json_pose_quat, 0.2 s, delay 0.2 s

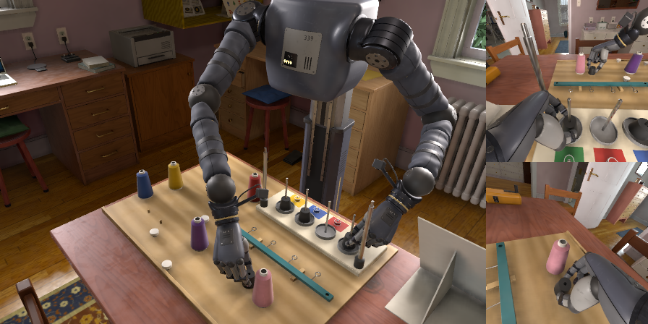R 567 180 40, -19 29 -94, 84 55 0, 15, tips 15 25 125, 15 67 126, 7 43 74, -10 40 65, -21 39 59. L 309 319 63, 12 -54 -83, -97 -23 1, 14, tips 15 -26 124, 15 -66 125, 6 -44 63, -10 -43 56, -22 -42 50. Base. Camera 1048 582 746, -65 -56 -52, -65 76 -1
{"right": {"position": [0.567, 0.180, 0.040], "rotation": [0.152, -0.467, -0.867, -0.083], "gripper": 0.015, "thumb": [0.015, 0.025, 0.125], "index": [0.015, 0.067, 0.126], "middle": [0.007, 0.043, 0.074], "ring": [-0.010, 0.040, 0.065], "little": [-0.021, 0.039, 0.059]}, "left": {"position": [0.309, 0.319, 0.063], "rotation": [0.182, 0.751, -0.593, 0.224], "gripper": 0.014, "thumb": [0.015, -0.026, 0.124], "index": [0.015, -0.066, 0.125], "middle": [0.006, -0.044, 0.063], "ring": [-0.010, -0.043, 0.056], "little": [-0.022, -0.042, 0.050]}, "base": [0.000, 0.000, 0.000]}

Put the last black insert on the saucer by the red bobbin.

{"right": {"position": [0.566, 0.180, 0.039], "gripper": 0.000, "thumb": [0.016, 0.040, 0.120], "index": [0.017, 0.053, 0.122], "middle": [0.007, 0.043, 0.068], "ring": [-0.009, 0.040, 0.060], "little": [-0.020, 0.039, 0.054]}, "left": {"position": [0.309, 0.320, 0.059], "rotation": [0.181, 0.752, -0.593, 0.223], "gripper": 0.019, "thumb": [0.015, -0.022, 0.124], "index": [0.015, -0.071, 0.125], "middle": [0.007, -0.044, 0.063]}}
